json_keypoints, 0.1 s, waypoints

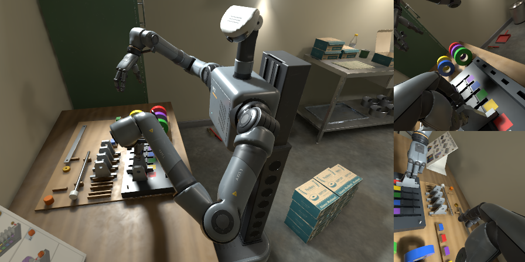R 463 -303 262, 0 0 -100, 75 66 0, 96, tips 17 -13 122, 29 106 123, 6 107 125, -13 41 67. L 449 51 124, 5 -7 -100, 10 99 -6, 5, tips 17 -37 123, 25 -58 125, 6 -58 124, -13 -42 57. Base. Camera 394 718 673, -20 -80 -56, -97 23 2
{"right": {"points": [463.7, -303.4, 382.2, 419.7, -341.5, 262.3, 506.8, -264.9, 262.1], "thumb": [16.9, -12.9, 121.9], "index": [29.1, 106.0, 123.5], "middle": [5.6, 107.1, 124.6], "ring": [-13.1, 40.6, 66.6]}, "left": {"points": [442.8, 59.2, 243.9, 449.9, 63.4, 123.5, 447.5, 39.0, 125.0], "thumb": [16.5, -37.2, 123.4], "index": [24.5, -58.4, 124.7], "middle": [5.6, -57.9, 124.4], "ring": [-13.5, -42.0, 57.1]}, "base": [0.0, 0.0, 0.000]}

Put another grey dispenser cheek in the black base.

{"right": {"points": [464.0, -303.1, 382.4, 420.0, -341.2, 262.5, 507.0, -264.5, 262.3], "thumb": [16.8, -12.7, 121.9], "index": [29.1, 105.9, 123.5], "middle": [5.6, 107.0, 124.6], "ring": [-13.2, 39.5, 68.1]}, "left": {"points": [443.1, 59.0, 238.0, 448.4, 61.3, 117.7, 446.3, 41.4, 118.9], "thumb": [18.8, -56.9, 115.6], "index": [23.5, -47.7, 120.9], "middle": [5.6, -48.2, 119.7], "ring": [-13.3, -41.3, 57.6]}}
